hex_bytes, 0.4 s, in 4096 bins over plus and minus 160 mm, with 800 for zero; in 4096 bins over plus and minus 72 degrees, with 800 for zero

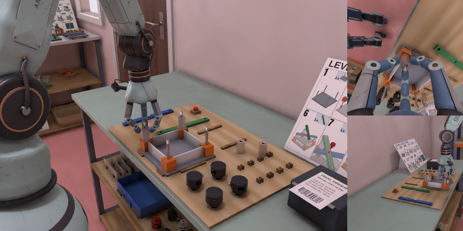R -99 422 831, 1 100 1, 83 -2 56, 27, tips 0 -21 146, 18 11 146, -20 11 146. Base. Camera 517, -1 42 91, 100 3 0

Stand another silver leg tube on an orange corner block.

69A9D75ED800800800AF08007E57FD80C8127FC7F68067FD800800800
